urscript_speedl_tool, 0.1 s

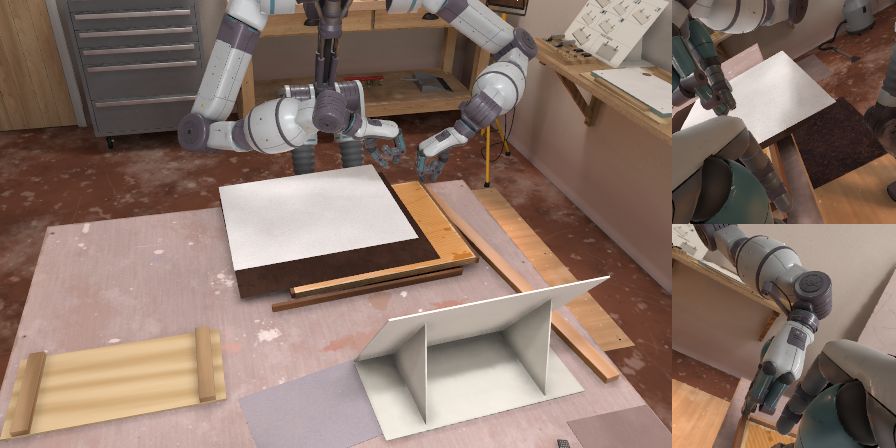R 168 787 1444, 30 95 13, 95 -31 9, 2, tips 21 42 153, 24 74 155, 9 54 93. L 295 872 1502, -5 100 6, 95 3 30, 0, tips 21 -42 153, 24 -72 155, 9 -54 93. Base. Camera 1678, 1 57 82, 100 -2 0

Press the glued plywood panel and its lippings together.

speedl(in_tool([0.000, 0.000, 0.000, 0.00, 0.00, 0.00]), a=5) # right
rq_move(250) # right
set_thumb([0.000, 0.000, 0.000]) # right
set_index([0.000, 0.000, 0.000]) # right
set_middle([0.000, 0.000, 0.000]) # right
speedl(in_tool([0.006, -0.016, 0.002, 0.00, 0.00, 0.00]), a=5) # left
rq_move(252) # left
set_thumb([0.000, 0.000, 0.000]) # left
set_index([0.000, 0.000, 0.000]) # left
set_middle([0.000, 0.000, 0.000]) # left
set_base([0.000, 0.000, 0.00])
